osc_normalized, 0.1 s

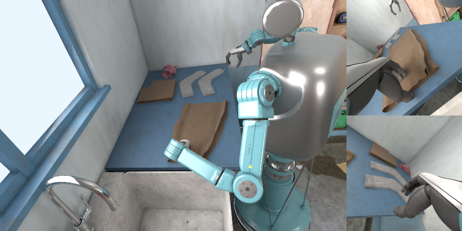R 461 -293 1023, 18 2 -98, 98 9 18, 45, tips 15 17 124, 21 77 125, 4 77 125. L 304 375 871, 5 -7 -100, -59 81 -9, 45, tips 15 -17 124, 21 -77 125, 4 -77 125. Base. Camera -192 803 1634, 62 -50 -61, -71 -68 -17

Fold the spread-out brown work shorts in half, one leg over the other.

[0.000, 0.000, 0.000, 0.000, 0.000, 0.000, 0.06, 0.000, 0.000, 0.000, 0.000, 0.000, 0.000, 0.000, 0.000, 0.000, 0.000, 0.000, -0.007, 0.000, 0.000, 0.000, 0.06, 0.000, 0.000, 0.000, 0.000, 0.000, 0.000, 0.000, 0.000, 0.000, 0.000, 0.000, 0.000]
